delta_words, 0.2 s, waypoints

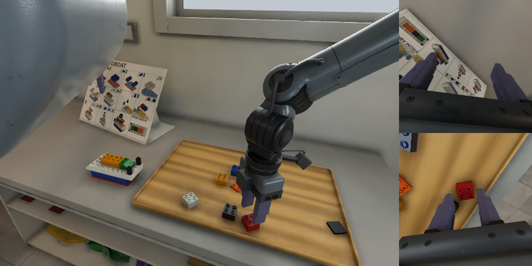R 132 391 360, 0 100 0, 31 0 -95, 40. L -392 242 752, 0 100 0, -99 0 -11, 94. Base. Camera 451, 1 47 88, 100 -2 0

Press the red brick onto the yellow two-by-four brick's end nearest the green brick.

R left 1 down 12 tipaway 0 L right 0 B500500500
